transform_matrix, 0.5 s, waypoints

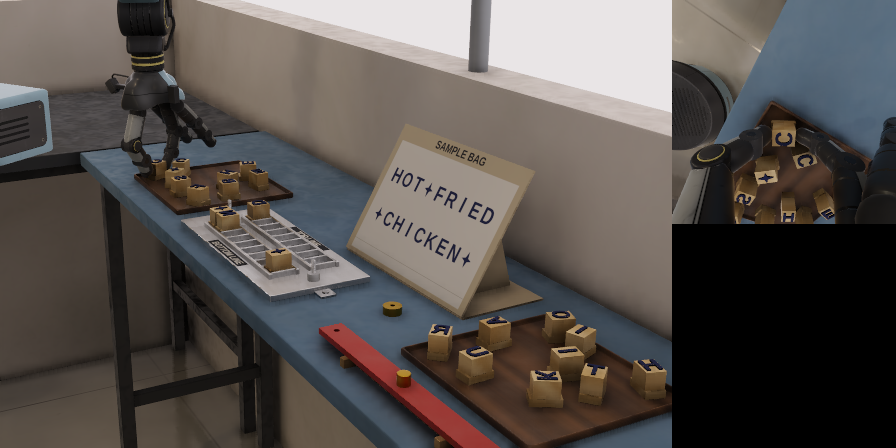R 691 159 37, 4 0 -100, 100 -5 4, 29, tips 0 -28 176, 30 124 157, 0 25 178, -30 125 157. Camera -701 -1039 535, 82 47 -33, 50 -87 0
matrix: 0.047 0.998 0.037 0.691 0.999 -0.047 -0.001 0.159 0.000 0.037 -0.999 0.037; gripper: 0.029; thumb: 0.000 -0.028 0.176; index: 0.030 0.124 0.157; middle: 0.000 0.025 0.178; ring: -0.030 0.125 0.157

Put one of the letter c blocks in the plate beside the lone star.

matrix: 0.047 0.998 0.037 0.691 0.999 -0.047 -0.001 0.159 0.001 0.037 -0.999 0.037; gripper: 0.010; thumb: 0.000 -0.014 0.171; index: 0.030 0.117 0.163; middle: 0.000 0.004 0.170; ring: -0.030 0.118 0.163
